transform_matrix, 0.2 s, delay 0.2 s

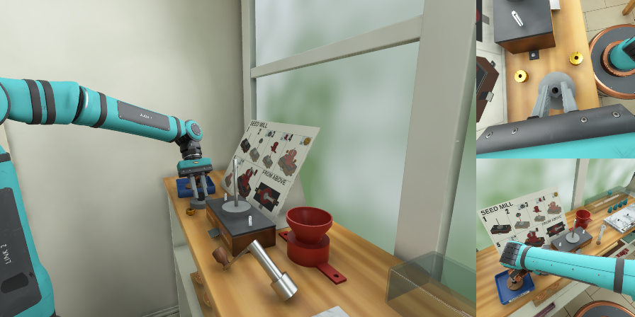R 500 164 37, 4 -50 -87, -100 -8 0, 22. Camera 328 -615 334, 36 91 -22, 93 -38 -3
matrix: 0.073 -0.997 0.037 0.500 -0.864 -0.082 -0.497 0.164 0.499 0.005 -0.867 0.037; gripper: 0.022

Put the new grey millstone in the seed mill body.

matrix: 0.051 -0.998 0.022 0.503 -0.865 -0.055 -0.498 0.155 0.498 0.007 -0.867 0.107; gripper: 0.010
